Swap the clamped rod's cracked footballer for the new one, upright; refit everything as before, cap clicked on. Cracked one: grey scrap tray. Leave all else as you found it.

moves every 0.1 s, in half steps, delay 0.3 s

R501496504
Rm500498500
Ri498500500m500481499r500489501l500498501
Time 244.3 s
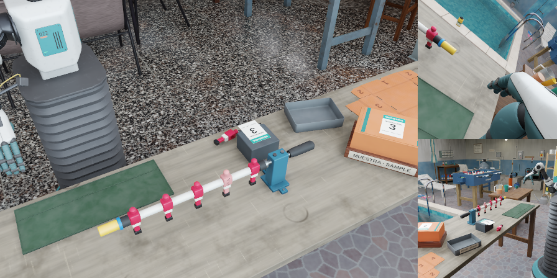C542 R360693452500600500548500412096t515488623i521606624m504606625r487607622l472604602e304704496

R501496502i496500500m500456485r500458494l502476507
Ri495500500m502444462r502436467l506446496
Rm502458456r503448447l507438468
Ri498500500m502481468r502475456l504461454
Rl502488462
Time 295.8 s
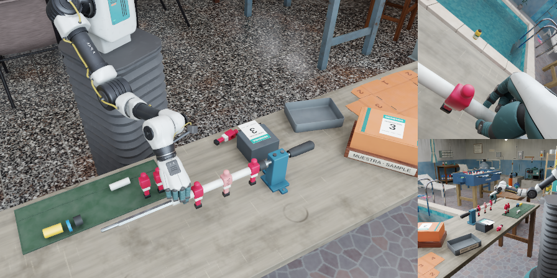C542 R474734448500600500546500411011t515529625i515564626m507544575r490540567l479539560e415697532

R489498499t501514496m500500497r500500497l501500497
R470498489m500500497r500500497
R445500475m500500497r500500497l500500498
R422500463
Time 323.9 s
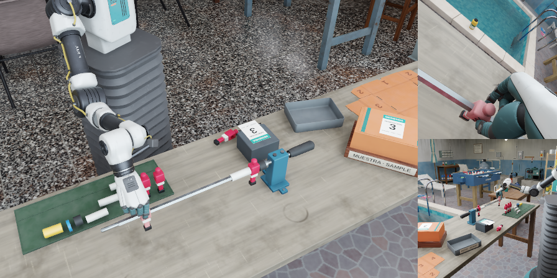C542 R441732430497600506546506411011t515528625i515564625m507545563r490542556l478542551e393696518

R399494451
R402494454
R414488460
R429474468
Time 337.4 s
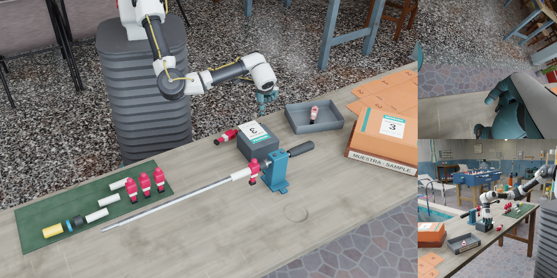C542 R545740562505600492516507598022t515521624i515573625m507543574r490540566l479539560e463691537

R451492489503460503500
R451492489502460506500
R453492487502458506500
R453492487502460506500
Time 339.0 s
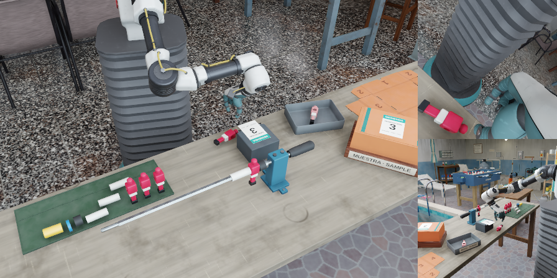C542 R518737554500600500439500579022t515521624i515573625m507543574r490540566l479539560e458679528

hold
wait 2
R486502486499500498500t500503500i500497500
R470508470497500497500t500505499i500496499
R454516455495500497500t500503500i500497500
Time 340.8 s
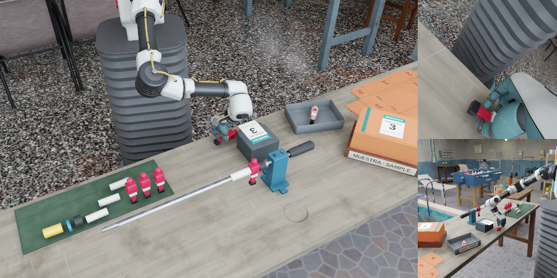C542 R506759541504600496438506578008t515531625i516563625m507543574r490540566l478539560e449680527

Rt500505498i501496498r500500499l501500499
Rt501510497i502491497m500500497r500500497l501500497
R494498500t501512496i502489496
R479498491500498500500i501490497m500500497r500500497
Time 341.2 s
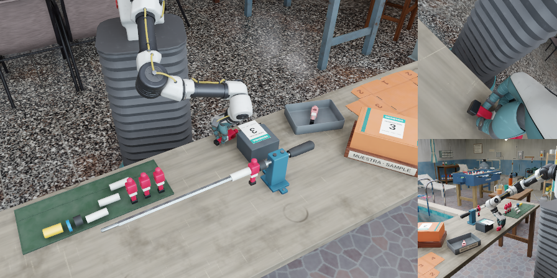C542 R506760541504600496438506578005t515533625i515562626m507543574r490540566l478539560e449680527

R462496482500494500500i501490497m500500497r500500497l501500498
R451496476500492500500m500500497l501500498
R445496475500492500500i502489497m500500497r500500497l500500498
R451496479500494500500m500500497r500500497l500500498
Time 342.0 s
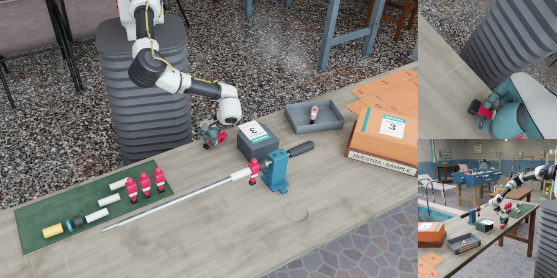C542 R493760535504600496434506575003t515535624i516561625m507544567r490540559l479539554e450658518

Rm500501498r499501499l500501498
hold
hold
Rt501507498i501493498
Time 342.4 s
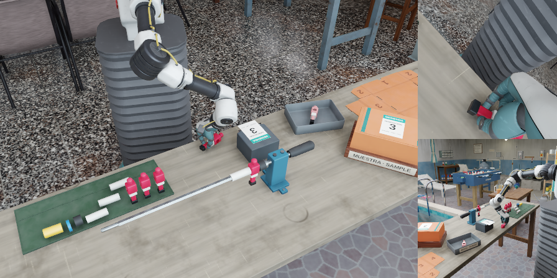C542 R492760534504600496433506574003t515535624i516561625m507544564r490541557l478541552e451656518

Rt500502500i500498500m500500501l500500501
Rt500498500i500502500
Rt500496500i500503500
Rt500493500i500506500m500499501r500499501
Rt500490500i499509500m500498504r501498503l501498503
Rt500493500i499507500m500499503r500499506l500499503
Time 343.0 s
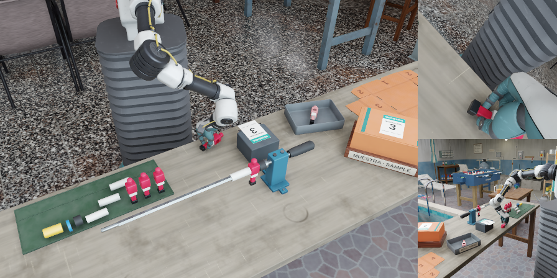C542 R492760534504600496433506574006t515533624i516562626m507545564r490541557l478541552e451656518

Rt500496500m499500506r500500505l501499506
Rm499500506r500500503l501499504
Rm500500506r500500502l501499504
Ri500499500m500500502r500500502
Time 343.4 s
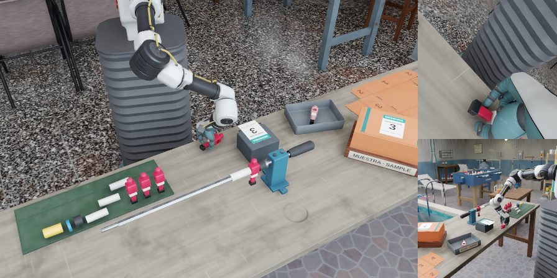C542 R492760534504600496433506574018t515524624i515571626m507543567r490540561l478540555e451656518

Rm500501502
R498492501r500500502
R498480501501500502500
R500466500504498505500
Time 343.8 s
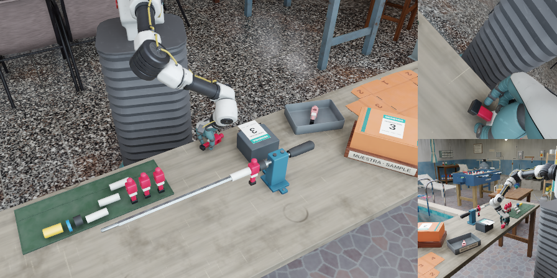C542 R492760534504600496433506574019t515523624i515571626m506543573r490540565l479539559e451656518

R504458502504500505500e593402511
R517456514504500505500r500501500e580420514
R530452527504500505500e536464509
R531456534505500503500e457536489
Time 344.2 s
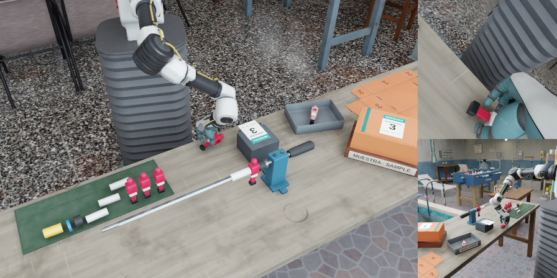C542 R492756534503600498433504574019t515523624i515571626m506544574r490540566l479539559e461644518

R530466532e424584488
R527480532
R531488534
R534488534
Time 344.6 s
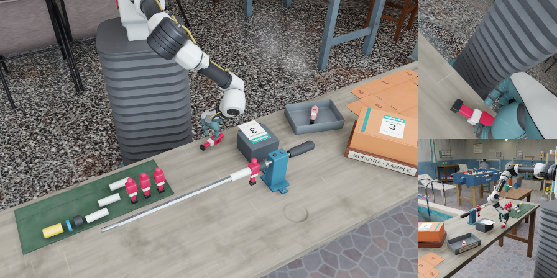C542 R498748538500600500433500574019t515523624i515571626m506544574r490540566l479539559e460645518

R538486536
R529488525
R514494514
hold
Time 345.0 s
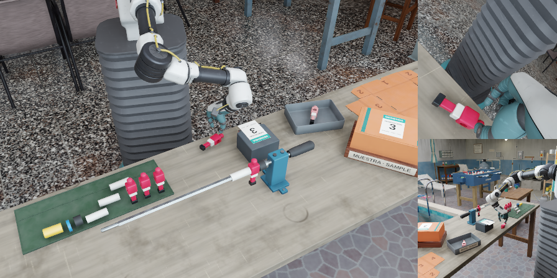C542 R504746544500600500433500574019t515523624i515571626m506544574r490540566l479539559e453665521

hold
hold
hold
R498518501
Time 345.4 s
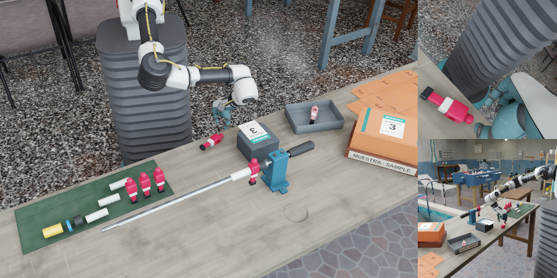C542 R507745547500600500433500574019t515523624i515571626m506544574r490540566l479539559e453669522

R498538501i500498500
R498554504t500505499i500494499r500500499
R500554503t500505500i500494500r500499500
R500546503i500494500r500500501
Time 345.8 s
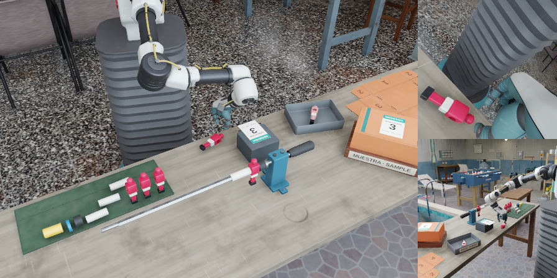C542 R506748547500600500433500574019t515523624i515571626m506544574r490540566l479539559e452674524

R500532503t500503500i500496500r500500501
R500516503t500504500i501494500
R498506501t500504500i501494500
Rt500504500
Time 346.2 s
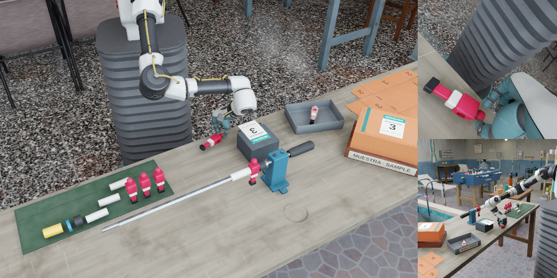C542 R506758547500600500433500574011t515528624i515564626m506544574r490540566l479539559e451687531

Rt500502499i500496498r500500499
Rt501509497i501490496m500500498r500500498l500501498
Rt501515495i502485494m500500497r500500497l500500497
Rt502517495i503485495r500500497l501500497
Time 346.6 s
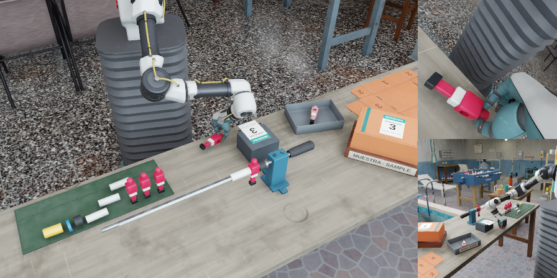C542 R506759547500600500433500574007t515530625i516561626m506544574r490540566l479539559e451688532

R501486502i503485494m500500497r500500497l501500497
R501464502m500500497r500500497
R501436502i502484494m500500497r500500497l500500498
R498414501m500500497r500500497l500500498
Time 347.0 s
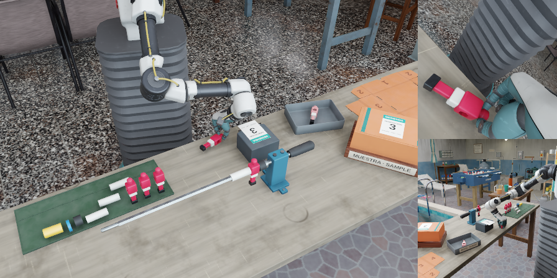C542 R506759547500600500433500574006t515531624i516559625m506544571r490540563l479539557e451687531

R502412499496506501500
R509426495491512502500i502485495m500500497r500501497l500501498
R514448491484520503500
R518468487480526501500m500500497l500501498
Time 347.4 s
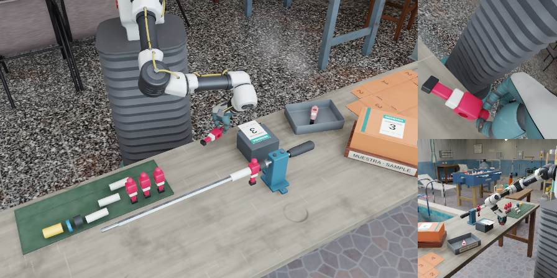C542 R506747547500600499433501574006t515531624i516559625m506544568r490540560l479539554e453668522

R520482486477530501500
R520488486480528501500i502485494m500501498r499501499l500501499
R518490487483526501500
R518490487482526500500
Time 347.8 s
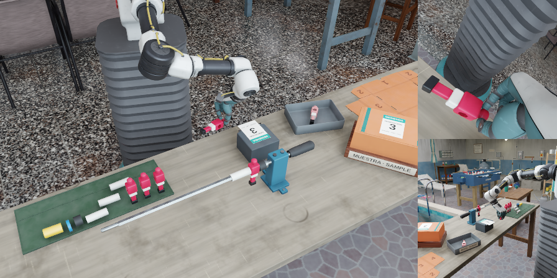C542 R509738544498599488444509583006t515531624i516559625m506544565r490541557l479541552e457653519

R519490489480530498500m500500499r500502499
R519488489480532498500
R519488489480532498500
R519490492483528499500
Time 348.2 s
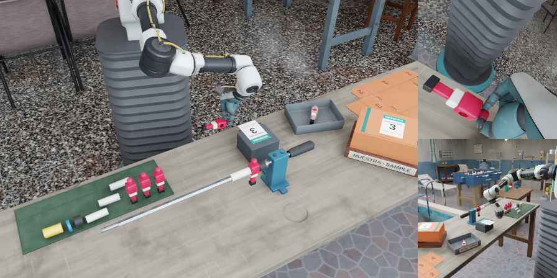C542 R513737541495597476461520590006t515531624i516559625m506545563r490542557l478541551e457653519

R518490493485526497500
R519490495485528497500
R520488493485532497500
R522488495486534496500
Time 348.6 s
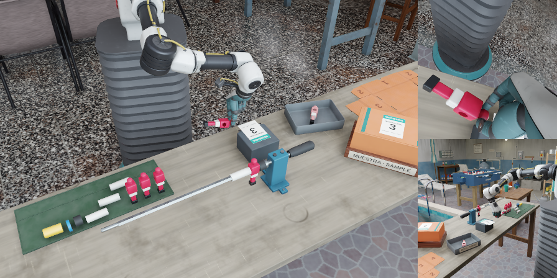C542 R517735538489593466480531593006t515531624i516559625m507545563r490543556l478541551e458653519

R520488493486532496500
R519490495486528496500
R517490496488530495500
R520490496488532495500
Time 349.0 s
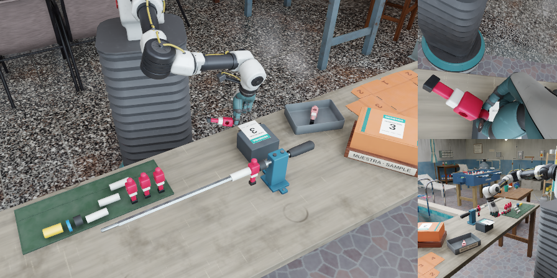C542 R521733536483590460501541591006t515531624i516559625m507545563r490543556l478541551e457656519

R520488496488534495500
R523490499489534493500
R520488496489532493500
R520490499491530492500
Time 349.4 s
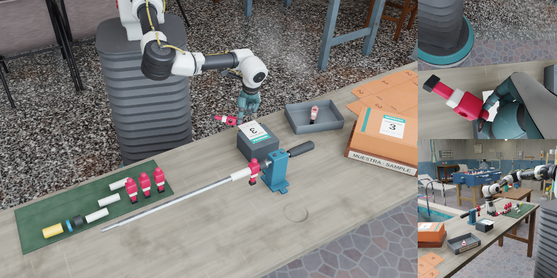C542 R524731535477587457522548585006t515531624i516559625m507545563r490543556l478541551e457661520

R520490499491530492500
R521488500492532491500
R523488499492534491500
R523488499492534491500
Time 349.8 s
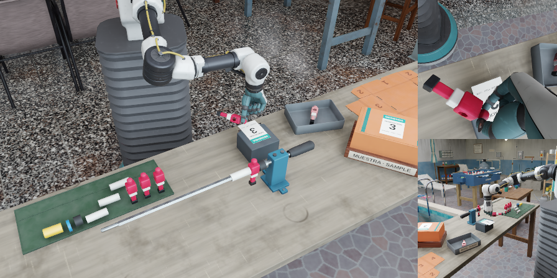C542 R528730534472585457542552575006t515531624i516559625m507545563r490543556l478541551e457664521

R523490499492532491500
R521490500495530491500
R521488500495530491500
R521488500495532488500
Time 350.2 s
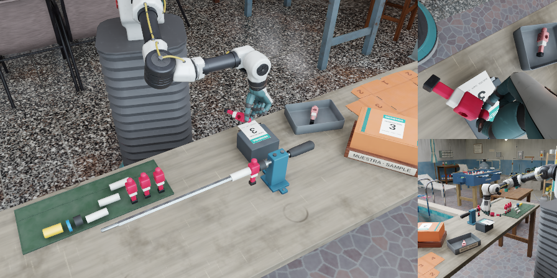C542 R533728533467585460561552560006t515531624i516559625m507545563r490543556l478541551e458669523

R524488501495534488500
R525488502497534487500
R524488504497534487500
R521488500497530490500
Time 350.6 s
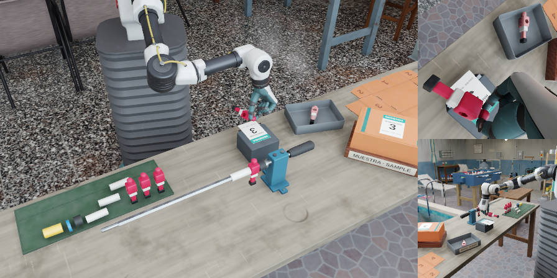C542 R537726533465587464576549544006t515531624i516559625m507545563r490543556l478541551e459673525

R521490500498528488500
R524488501498532486500
R525488502500534484500
R525486502500534484500
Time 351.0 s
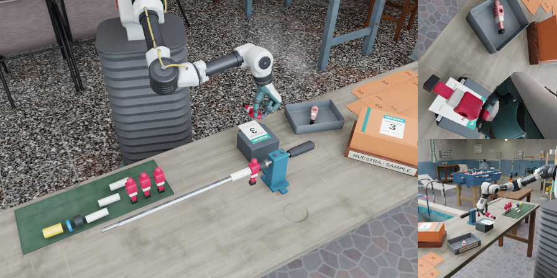C542 R542725533464589471587543525006t515531624i516559625m507545563r490543556l478541551e460678528

R524488504498532486500
R523488502500528487500
R521490503501528486500
R521488500501530483500
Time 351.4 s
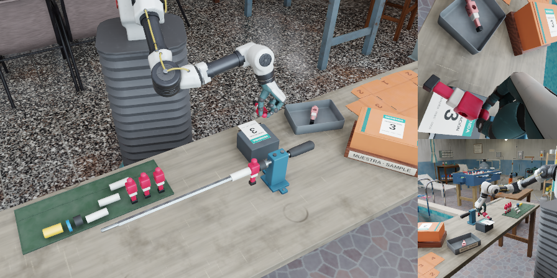C542 R547723534468592479594533504006t515531624i516559625m507545563r490543556l478541551e462682531

R524488501501532483500
R527486501503534482500
R524488504503532482500
R521490503503528485500
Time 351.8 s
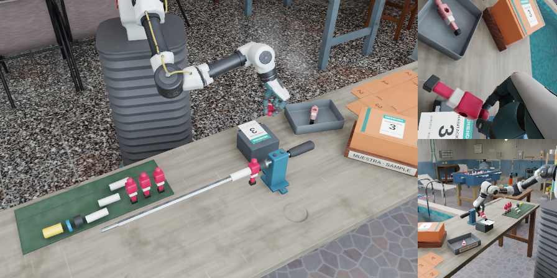C542 R552722534474595486596524484006t515531624i516559625m507545563r490543556l478541551e463686534

R520490502503526485500
R521488500503528482500
R524488501505530481500
R524488501505530481500
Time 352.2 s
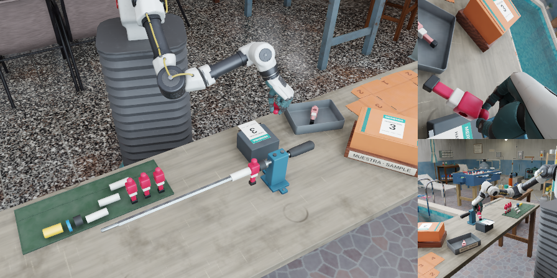C542 R557720534483598493593514465006t515531624i516559625m507545563r490543556l478541551e465690537

R521490503506526482500
R515492503503520485500t502517494i502486495
R510492502502514490500
hold
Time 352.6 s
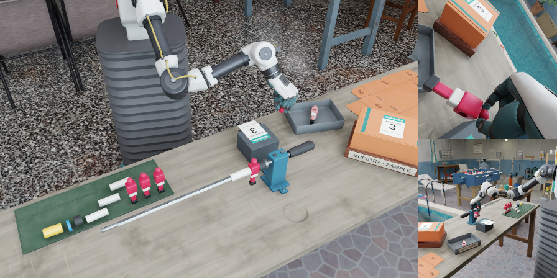C542 R562718534494600498585504447006t515531624i516559625m507545563r490543556l478541551e467694541

hold
hold
B500499498
B498497491
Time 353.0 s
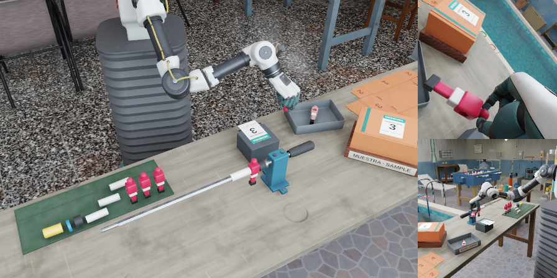C542 R564718534500600500580500441006t515532624i516559625m507545563r490543556l478541551e467695542

B496494480
B494490469
B492487458
B489484449
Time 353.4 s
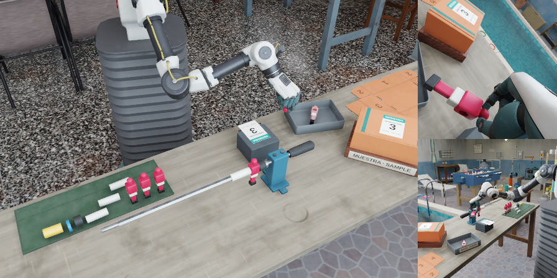C542 R562718532500600500579500439006t515532624i516560625m507545563r490543556l478541551e464695540

B487481440
B486478433
B485477426
B484476421
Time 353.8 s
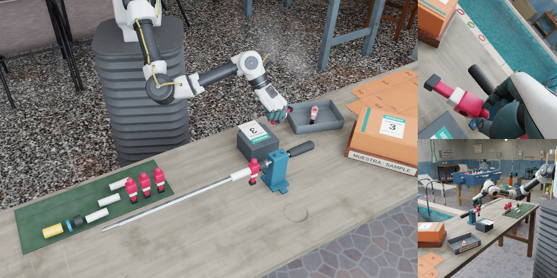C542 R545718510500600500571500430006t515532624i516560625m507545563r490543556l478541551e446695530

B483475417
B482474416
B482473415
B482473415
